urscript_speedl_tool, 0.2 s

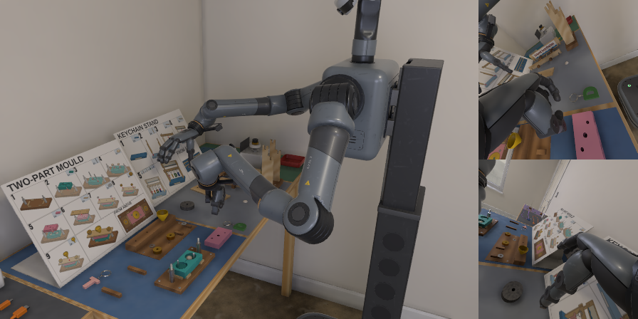R -220 524 1326, -17 91 -37, -72 -37 -58, 96, tips 17 -13 122, 29 106 123, 6 107 125, -18 107 121. L -67 605 1108, 0 100 0, -8 0 -100, 9, tips 17 -29 108, 26 -64 109, 6 -43 74, -13 -40 66. Camera 682, 0 36 93, 100 -1 0

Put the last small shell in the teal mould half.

speedl(in_tool([0.000, 0.000, 0.000, -0.01, 0.04, 0.01]), a=5) # right
rq_move(0) # right
set_thumb([0.000, 0.000, 0.000]) # right
set_index([0.000, 0.000, 0.000]) # right
set_middle([0.000, 0.000, 0.000]) # right
set_ring([0.000, 0.000, 0.000]) # right
speedl(in_tool([0.084, -0.255, 0.002, 0.02, 0.02, 0.32]), a=5) # left
rq_move(232) # left
set_thumb([0.000, 0.000, 0.000]) # left
set_index([0.000, 0.000, 0.000]) # left
set_middle([0.000, 0.000, 0.000]) # left
set_ring([0.000, 0.000, 0.000]) # left
